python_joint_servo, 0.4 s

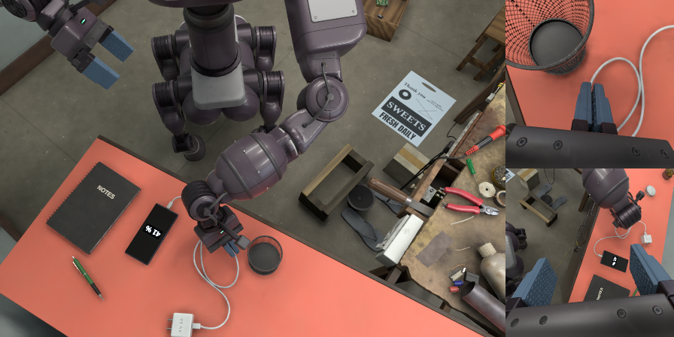R joints -12 113 53 144 -74 36 -21, 466 -171 376, 39 62 -68, 91 -12 41, 94. L joints 87 22 -68 68 34 -87 -83, 782 0 53, 48 29 -83, 51 -86 0, 2. Torso joints 156. Camera 938 38 951, -37 4 -93, 12 99 0
right.servo_j([-0.217, 1.977, 0.918, 2.510, -1.283, 0.629, -0.370])
right.gripper.move(0.094)
left.servo_j([1.514, 0.378, -1.185, 1.185, 0.587, -1.517, -1.453])
left.gripper.move(0.002)
torso.move(0.156)

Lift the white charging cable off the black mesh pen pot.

right.servo_j([-0.218, 1.978, 0.918, 2.509, -1.283, 0.628, -0.370])
left.servo_j([1.536, 0.263, -1.207, 0.968, 0.596, -1.341, -1.609])
left.gripper.move(0.000)
